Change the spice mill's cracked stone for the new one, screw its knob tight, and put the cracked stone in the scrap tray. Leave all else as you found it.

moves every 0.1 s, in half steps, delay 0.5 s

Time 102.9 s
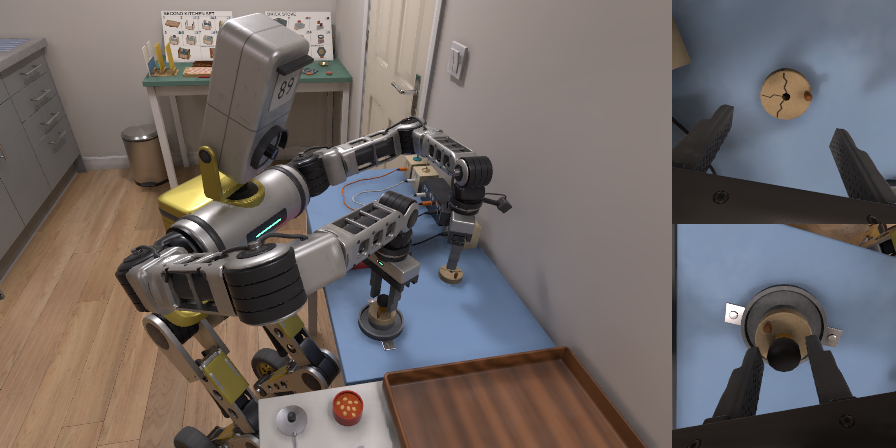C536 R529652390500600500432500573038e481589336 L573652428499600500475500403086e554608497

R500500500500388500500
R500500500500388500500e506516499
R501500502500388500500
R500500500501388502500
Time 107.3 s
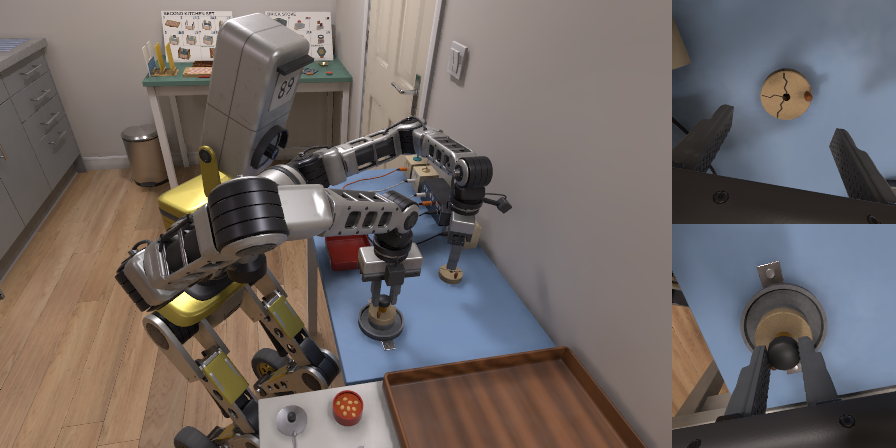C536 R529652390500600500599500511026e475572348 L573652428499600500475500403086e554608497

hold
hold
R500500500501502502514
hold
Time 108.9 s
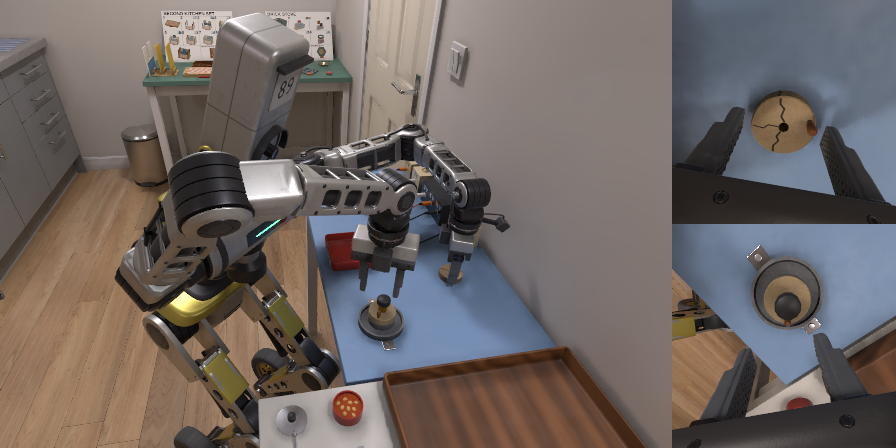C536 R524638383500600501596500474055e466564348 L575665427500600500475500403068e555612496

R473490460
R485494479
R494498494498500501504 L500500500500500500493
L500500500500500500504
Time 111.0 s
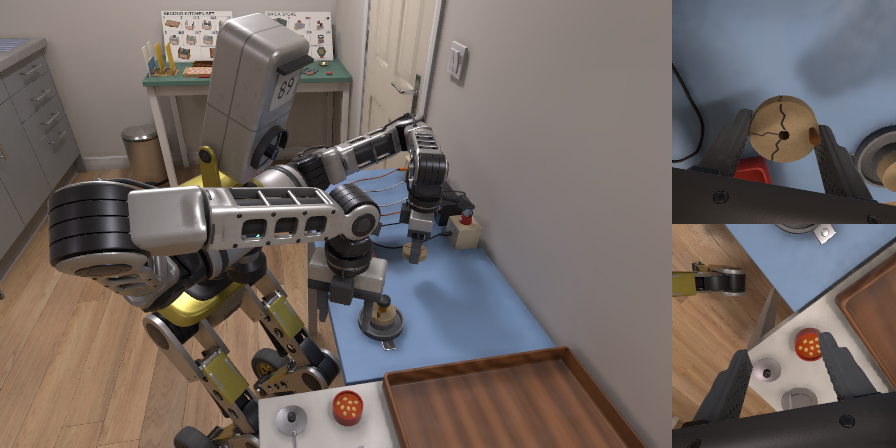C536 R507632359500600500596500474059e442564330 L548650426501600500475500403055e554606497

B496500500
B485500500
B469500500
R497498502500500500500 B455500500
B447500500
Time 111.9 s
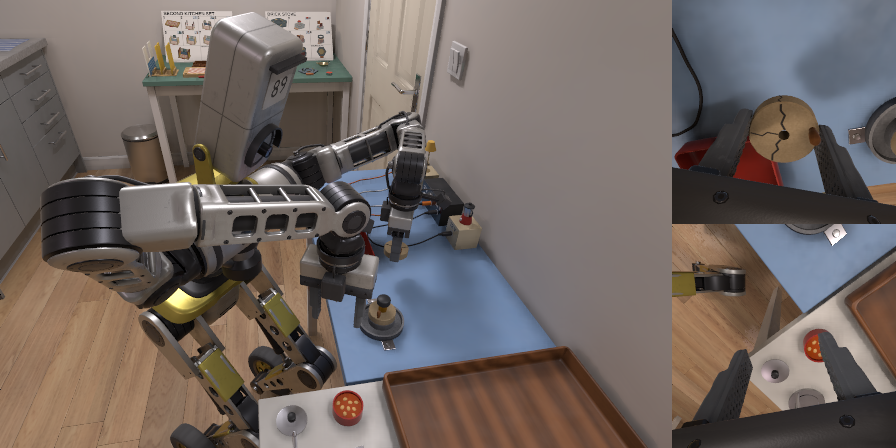C536 R502632362500600500596500474059e437564333 L538650429499600500475500403055e549605500

B486500500
hold
hold
hold
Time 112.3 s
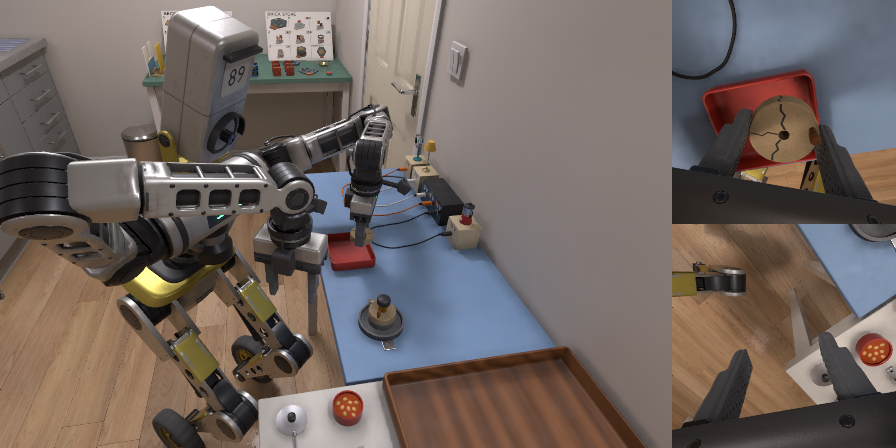C536 R483632376500600500596500474059e418564346 L519650442500600500475500403055e529605513

hold
hold
L506522499
L513544494
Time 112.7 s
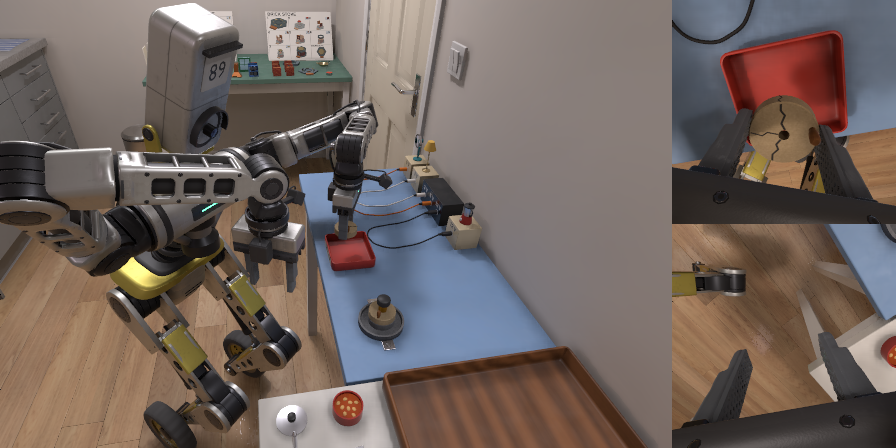C536 R476632380500600500596500474059e411564351 L512650447500600500475500403055e522605518

L511558495
L505560497
L500552500
L500536500
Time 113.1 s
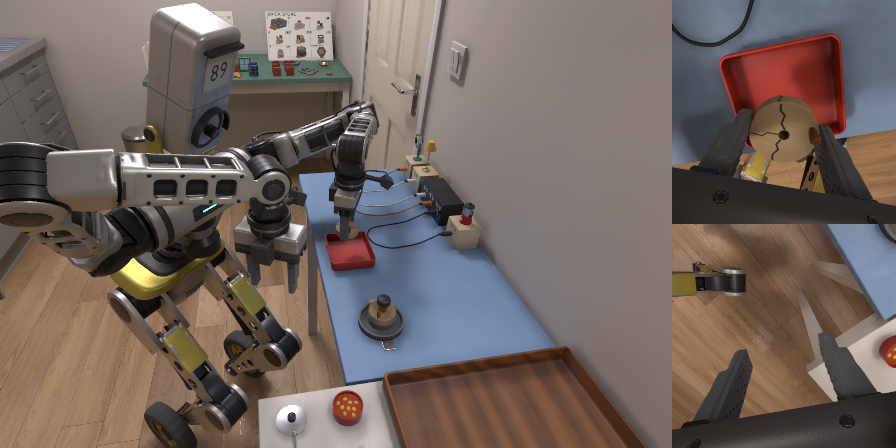C536 R476632380500600500596500474059e411564351 L512650447500600500475500403055e523605517

L500516500
L500504500
hold
hold
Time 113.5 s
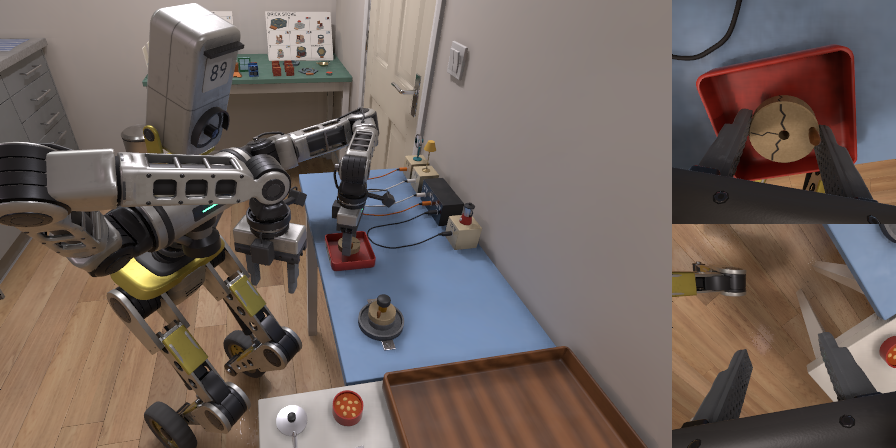C536 R476632380500600500596500474059e411564351 L514663446500600500475500403055e524610517

hold
L500500500500500500515
L500500500500500500511
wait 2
L500496500
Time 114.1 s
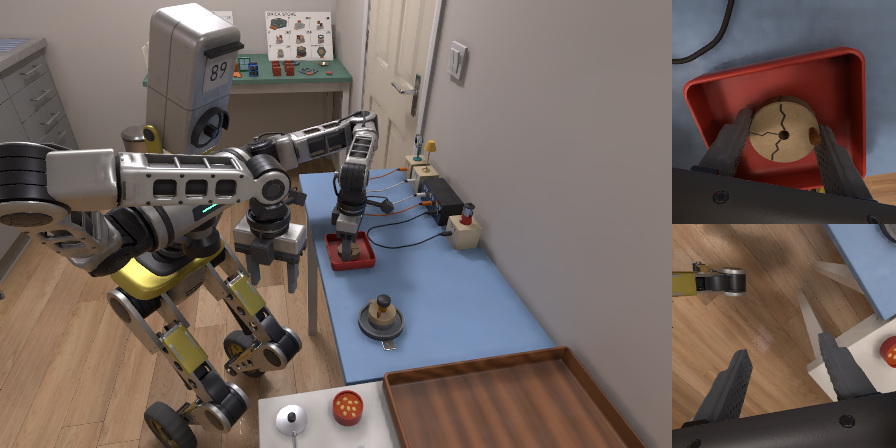C536 R476632380500600500596500474059e411564351 L514666446500600500475500403055e524612517

L500478500
L500452500
L495426503500500500505e493466500
L488408507500500500510
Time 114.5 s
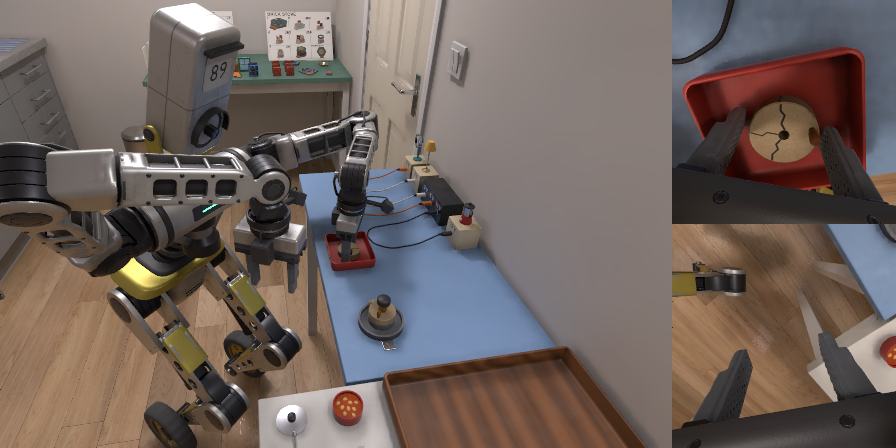C536 R476632380500600500596500474059e411564351 L514666446500600500475500403066e524612517

L470410521
L456422532500500500504
L457444533
L468464524
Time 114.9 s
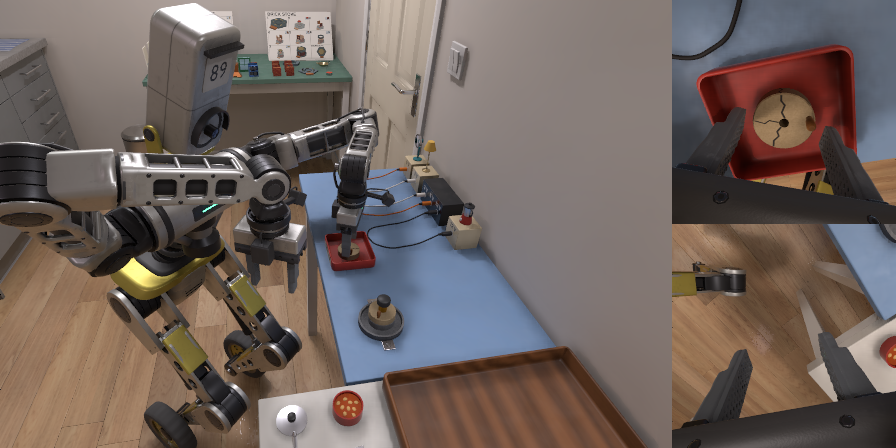C536 R476632380500600500596500474059e411564351 L514659446500600500475500403066e524610517

L482482513
hold
hold
hold
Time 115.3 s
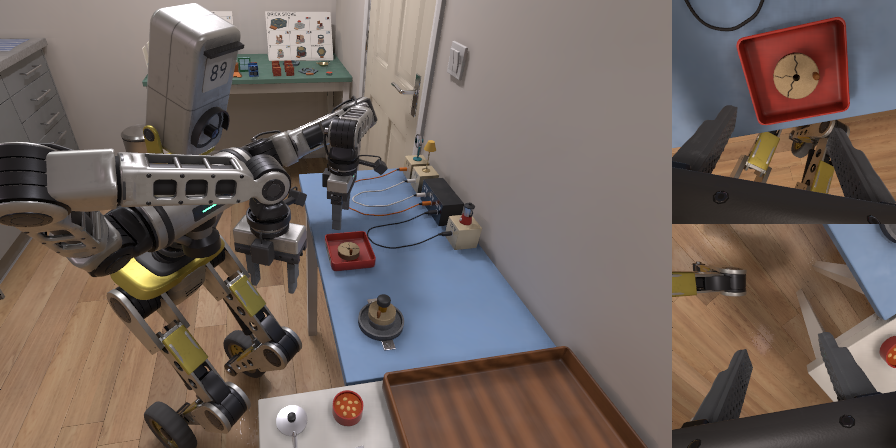C536 R476632380500600500596500474059e411564351 L507641451501600499475499403080e521603519

hold
hold
L501500497
hold
hold
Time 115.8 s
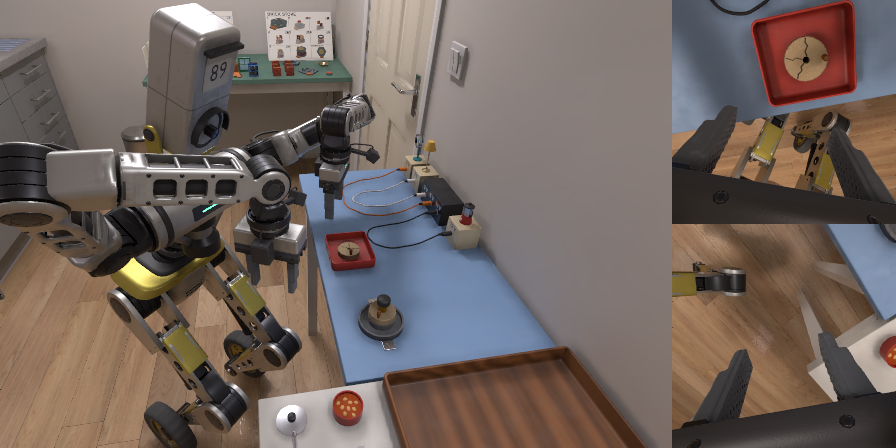C536 R476632380500600500596500474059e411564351 L504637453500600500475500403080e520601521

hold
hold
hold
hold
hold
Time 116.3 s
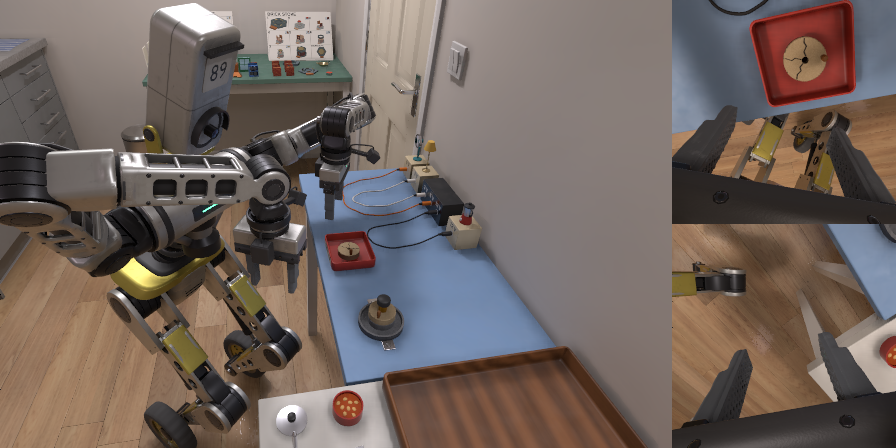C536 R476632380500600500596500474059e411564351 L504637453500600500475500403080e520601521

hold
hold
hold
hold
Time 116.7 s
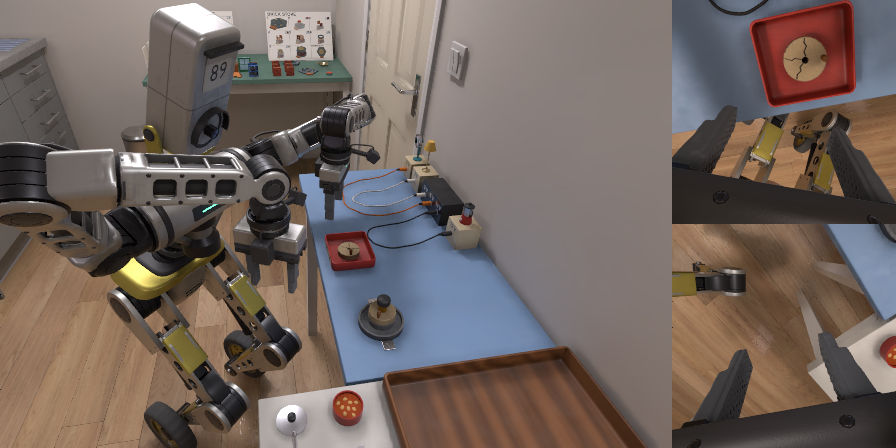C536 R476632380500600500596500474059e411564351 L504637453500600500475500403080e520601521

hold
hold
hold
hold
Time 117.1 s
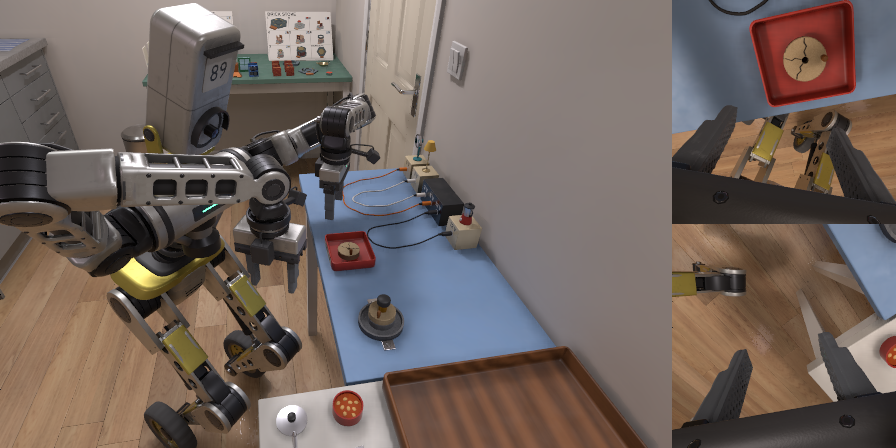C536 R476632380500600500596500474059e411564351 L504637453500600500475500403080e520601521

done
